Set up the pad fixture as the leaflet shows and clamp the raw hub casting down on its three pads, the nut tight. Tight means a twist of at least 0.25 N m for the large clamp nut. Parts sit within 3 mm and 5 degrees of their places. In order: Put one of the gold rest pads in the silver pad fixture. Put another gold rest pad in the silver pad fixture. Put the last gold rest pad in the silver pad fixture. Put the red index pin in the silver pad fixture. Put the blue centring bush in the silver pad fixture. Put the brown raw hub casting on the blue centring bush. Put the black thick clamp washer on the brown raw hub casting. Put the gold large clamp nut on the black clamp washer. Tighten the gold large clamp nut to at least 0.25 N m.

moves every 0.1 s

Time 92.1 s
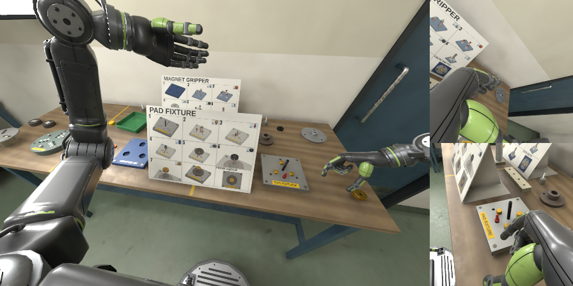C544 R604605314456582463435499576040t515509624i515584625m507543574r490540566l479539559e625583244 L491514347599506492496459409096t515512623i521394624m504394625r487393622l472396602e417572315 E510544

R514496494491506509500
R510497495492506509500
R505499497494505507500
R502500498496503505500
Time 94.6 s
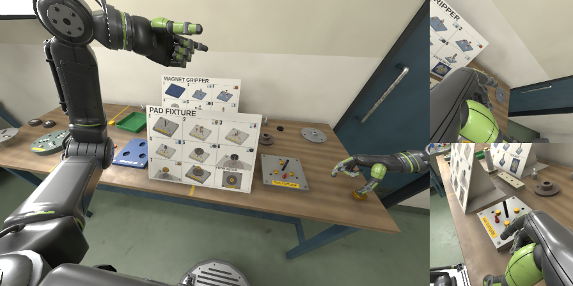C544 R609604312440568458443499582040t515509624i515584625m507543574r490540566l479539559e625583245 L491514347599506492496459409071t515512623i515395624m506457577r490460570l479461563e417572315 E510544

Ll500500498
L497500499t500493502i500512502r500499497l500499497
L491504501500499500500t500488502i500517502
L484508503500498501500t500489501i500516501
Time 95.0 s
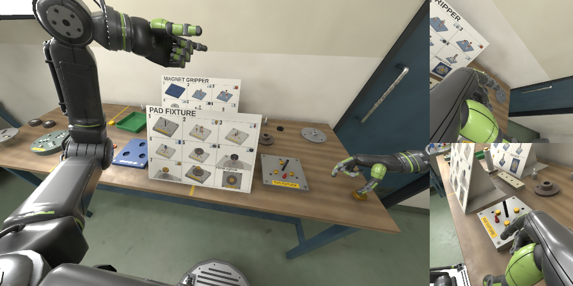C544 R609604312440568458443499582040t515509624i515584625m507543574r490540566l479539559e625583245 L490515347600506493496459409060t515506625i515405626m506457575r490460566l479461560e416573314 E510544

L475514505500497502500t500489500i500511500
L467520507500497503500t500491500i500511500
L460525508499496503500t500490500i500511500
L456526509499494504500t500490500i500511500
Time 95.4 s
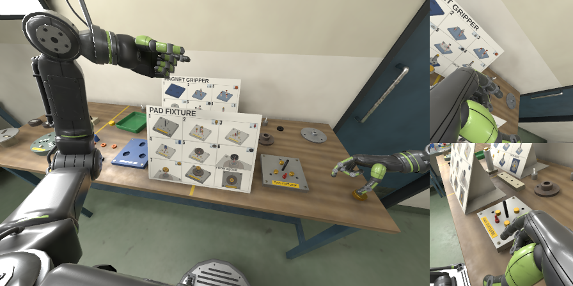C544 R609604312440568458443499582040t515509624i515584625m507543574r490540566l479539559e625583245 L477524351599510498502458409040t515494625i515420626m506457575r490459566l479460560e407579308 E510544

L455527510500492505500t500491500i500505500
L456528510499492506500t500491500i500504500
L457528509499491507500t500501500e480511477
L456527509499489507500t500492499i501513498m500500498r500500499l500500498e482510477
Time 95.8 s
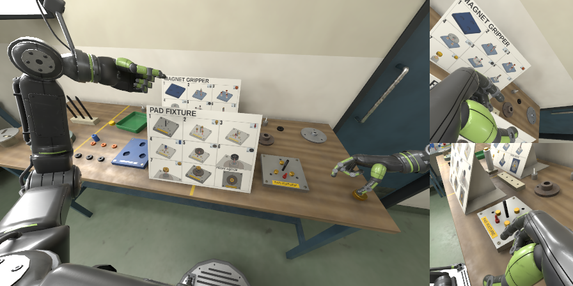C544 R609604312440568458443499582040t515509624i515584625m507543574r490540566l479539559e625583245 L458537356598519510518458411027t515484625i515426626m506457575r490459566l479460560e396584297 E510544

L456527509499488508500t500495500i500501500m500499500r500501500l500501500
L457527509499487509500t501486498i501511498m500500499r500500499l500500499
L457527509498486510500t500499500i499494501m500500501r500500501l501500501
L458527509498486510500
